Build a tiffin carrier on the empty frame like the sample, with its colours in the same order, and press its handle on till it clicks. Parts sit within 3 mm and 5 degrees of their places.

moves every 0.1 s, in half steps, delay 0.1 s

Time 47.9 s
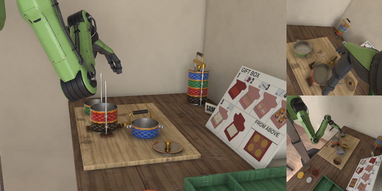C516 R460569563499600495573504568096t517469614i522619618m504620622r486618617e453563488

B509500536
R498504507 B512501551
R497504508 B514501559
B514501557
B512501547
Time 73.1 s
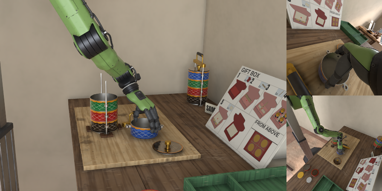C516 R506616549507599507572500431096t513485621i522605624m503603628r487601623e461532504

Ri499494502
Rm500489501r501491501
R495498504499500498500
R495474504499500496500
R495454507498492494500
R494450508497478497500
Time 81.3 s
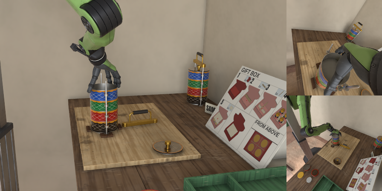C516 R461584562488599508555500584096t512469614i522613621m504619623r486618618e473511470

Rt501501501
hold
hold
hold
R502502499
hold
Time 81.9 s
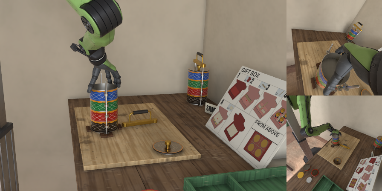C516 R461584561488599508555500584096t513471615i522613621m504619623r486618618e473511470

hold
R500500500
R500480500
R500456500499500498500
R501434502499502498500
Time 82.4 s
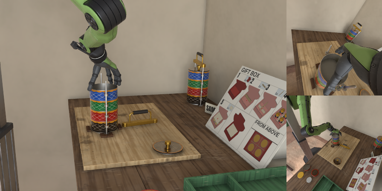C516 R461578561488599508555500583096t513471615i522613621m504619623r486618618e478506471

R505426503497506497500
R525444508498516494500
R550474510499528493500
R572502507501534492500
R582522498501534492500
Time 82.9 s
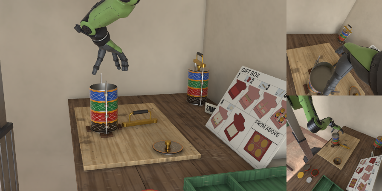C516 R472567563494599509569498572096t513471615i522613621m504619623r486618618e493489483

R586536484498530491500
R584546472496528493500
R577550461495526494500
R571550450493524495500
R565550444493522498500
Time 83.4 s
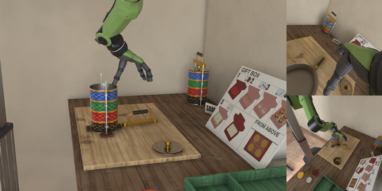C516 R494578554502600505585496552096t513471615i522613621m504619623r486618618e493488482

R563552438493520498500
R560552435493520498500
R558550432493520498500i501505498
R555550432496520498500
R554550430496520498500i501504498
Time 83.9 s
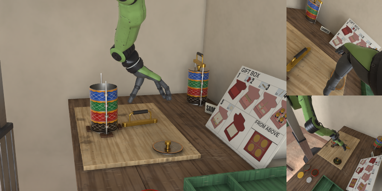C516 R510591536503600499594498535096t513471615i523617619m504619623r486618618e490491477

R554552430497520500500i500502499
R551554430499520498500
R545556435500522500500
R537556445503520500500
R524550464504516502500
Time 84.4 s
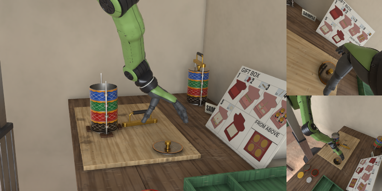C516 R523605519502600498599499516096t513471615i523619618m504619623r486618618e482501472

R512538480504512502500
R503522492503508500500
hold
R500504500
hold
R499506498t502520509i498483507m500483502r502484504
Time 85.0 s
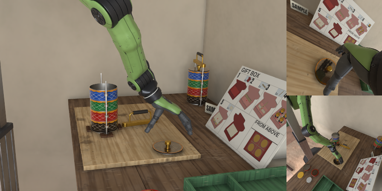C516 R525610516501600500599499510096t513471615i523619618m504619623r486618618e479505472

R499526498500508500500t502528509i498476507m500475502r502477504
R497546497500514500500i499479505
R499550498500514500500t500514502i500485501m500487500r500487501
R500542500500512500500t500511500i500488500m500488500r500488500
R497526500t500510500i500488500m500488500r500488500
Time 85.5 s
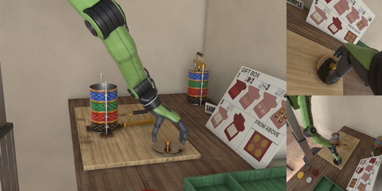C516 R525619516500600500600500500074t515502625i521589625m504591625r488591622e473515476

Rt500509500i500488500m500488500r500489500
Rt500509500i500488500m500488500r500488500
Rt500509500i500495500m500494500r500495500
Rt500510500i500496500m500495500r500495500
Rt500500499i500498500m500499500r500497500
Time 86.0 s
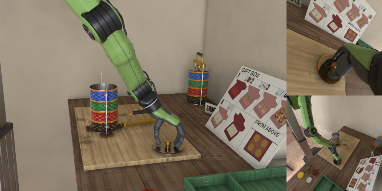C516 R525619516500600500600500500045t515516625i521575625m504576625r488577622e472516477

R497506500500500500500t500505499i500493499m500496500
Rt500501500i500499500m499500500
Rt500508500i500497500m500499500
Rt500501500i500503500
Ri500502500
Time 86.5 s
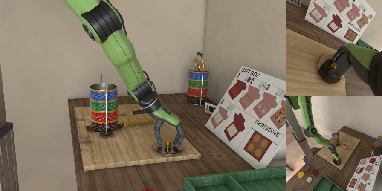C516 R525620516500600500600500500036t515522624i521571625m504574625r488574622e472516477

Rt500498500
Rt500504500i500496500m500495500r500495500
Rt500504500
Rt500504500i500495500m500495500r500495500
Rt500503500i500496500m500495500r500495500
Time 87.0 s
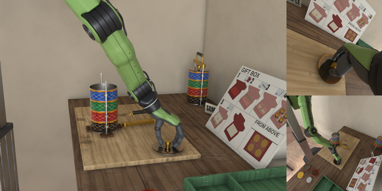C516 R525620516500600500600500500030t515524624i521569625m504569625r488569622e472516477

Rt500503500i500496500m500495500r500495500
Rt500503500i500496500m500495500r500495500
Rt500503500i500496500m500495500r500495500
Rt500503500i500496500m500495500r500495500
Rt500504500i500495500m500495500r500495500
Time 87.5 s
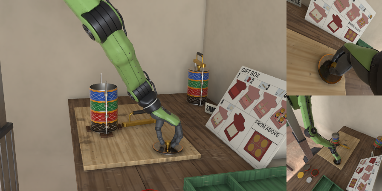C516 R525620516500600500600500500019t515528624i521563625m504562625r488561622e472516477

Rt500504500i500495500m500501500r500495500
Rt500499500i500495500r500495500
Rt500501500i500499500m500498500
Rt500508498i500496498m500495499
Rt501514496i500495497m500494498
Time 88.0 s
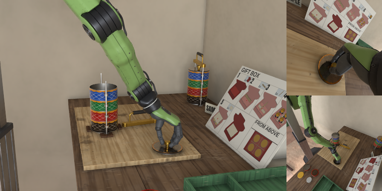C516 R525620516500600500600500500016t515529624i521559625m504561626r488555622e472516477

Rt501512497i500496498m500496498
Rt501512497i500495499m500496498
Rm500495498
Rt501512497i499494498m500494498r500499500
Ri499494498
R499494498t501513497
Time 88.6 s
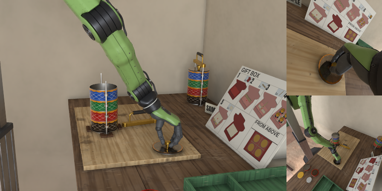C516 R525620516500600500600500500014t516531624i521558625m504561626r488554622e472516477

R499472498500498497500t501513496
R492448507498492494500t500513496i499493498m501493497
R482432518492484494500t500513496
R467426536490476495500t500515495i499492497m501492497
R455428549490470495500i500491497
